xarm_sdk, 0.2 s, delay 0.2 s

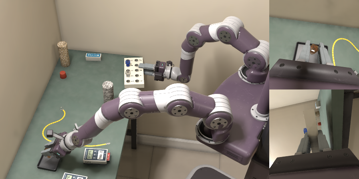R 592 -97 55, 93 37 -1, -1 0 -100, 25. L 622 551 62, 72 27 -64, 36 -93 1, 25. Base. Camera -234 1102 1410, 41 -56 -72, -81 -58 0
right.set_servo_cartesian([591.7, -97.2, 55.4, -90.5, 0.0, -68.1])
right.set_gripper_position(230)
left.set_servo_cartesian([621.9, 551.3, 62.1, 179.5, -50.3, 21.6])
left.set_gripper_position(230)
base.move(0.0, 0.0, 0.0)

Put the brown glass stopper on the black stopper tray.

right.set_servo_cartesian([591.6, -97.3, 55.7, -90.4, 0.1, -68.1])
right.set_gripper_position(113)
left.set_servo_cartesian([621.7, 551.6, 56.6, 179.6, -50.2, 21.5])
left.set_gripper_position(140)
base.move(0.1, 0.1, 0.0)
